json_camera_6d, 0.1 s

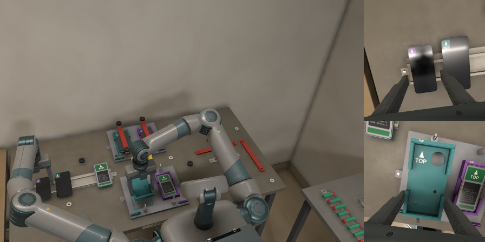R -184 316 1612, -4 76 65, 92 -22 31, 89. L -656 294 1643, -3 76 65, 94 -19 27, 76. Base. Camera 1379, 5 -76 -65
{"right": {"position": [-0.184, 0.316, 1.612], "rotation": [-0.380, -0.617, 0.689, 0.924, -0.220, 0.312], "gripper": 0.089}, "left": {"position": [-0.656, 0.294, 1.643], "rotation": [-0.334, -0.623, 0.708, 0.942, -0.193, 0.274], "gripper": 0.076}, "base": [0.000, 0.000, 0.000]}

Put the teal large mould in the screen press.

{"right": {"position": [-0.188, 0.346, 1.629], "rotation": [-0.331, -0.625, 0.707, 0.942, -0.182, 0.280], "gripper": 0.079}, "left": {"position": [-0.660, 0.301, 1.650], "rotation": [-0.333, -0.627, 0.705, 0.942, -0.186, 0.279], "gripper": 0.076}, "base": [0.000, 0.000, 0.000]}
